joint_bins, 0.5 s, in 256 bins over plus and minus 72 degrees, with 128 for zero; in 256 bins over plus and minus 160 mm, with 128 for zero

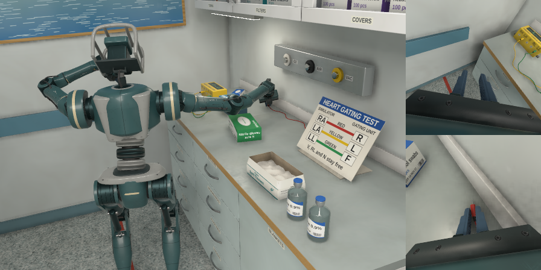R joints 39 70 -7 37 -101 58 -49, 468 -788 17, 68 -20 -71, -12 -98 16, 12. L joints 101 40 -74 114 -109 78 51, 510 75 223, 66 -31 -68, -43 -90 0, 28. Torso joints 319. Base. Camera -1596 -229 722, 92 -7 -39, -10 -99 -6

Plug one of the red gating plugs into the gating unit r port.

122 133 130 138 130 130 136 1 128 129 128 128 128 128 128 64 128 128 128 128
